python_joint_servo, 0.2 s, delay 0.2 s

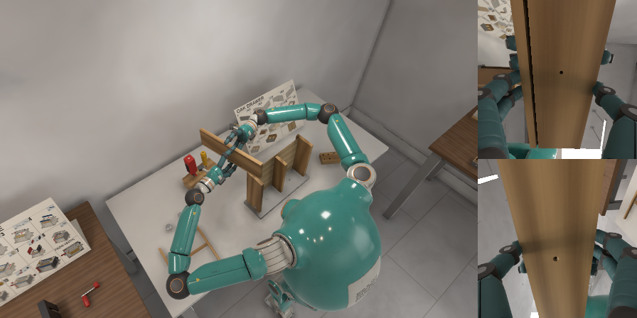R joints 108 51 -82 86 15 48 -96, 476 103 417, -26 97 1, -1 1 -100, 88, tips 0 -53 146, 12 52 147, -12 52 147. L joints 44 78 -10 125 -36 29 -49, 434 108 416, 27 -96 0, -1 0 100, 88, tips 0 54 146, 12 -51 147, -12 -51 146. Torso joints 450. Base. Camera -181 536 1403, 48 -36 -80, -61 -79 -2
right.servo_j([1.881, 0.892, -1.436, 1.498, 0.264, 0.841, -1.684])
right.gripper.move(0.088)
right.move_thumb(0.000, -0.053, 0.146)
right.move_index(0.012, 0.052, 0.147)
right.move_middle(-0.012, 0.052, 0.147)
left.servo_j([0.775, 1.363, -0.180, 2.176, -0.632, 0.510, -0.857])
left.gripper.move(0.088)
left.move_thumb(0.000, 0.054, 0.146)
left.move_index(0.012, -0.051, 0.147)
left.move_middle(-0.012, -0.051, 0.146)
torso.move(0.450)
base.move(0.000, 0.000, 0.000)

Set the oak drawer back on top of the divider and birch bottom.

right.servo_j([1.882, 0.892, -1.436, 1.498, 0.264, 0.841, -1.683])
right.gripper.move(0.073)
right.move_thumb(0.000, -0.010, 0.137)
right.move_index(0.012, 0.015, 0.142)
right.move_middle(-0.012, 0.016, 0.142)
left.servo_j([0.775, 1.363, -0.181, 2.176, -0.633, 0.511, -0.857])
left.gripper.move(0.095)
left.move_thumb(0.000, 0.058, 0.146)
left.move_index(0.012, -0.055, 0.147)
left.move_middle(-0.012, -0.055, 0.147)
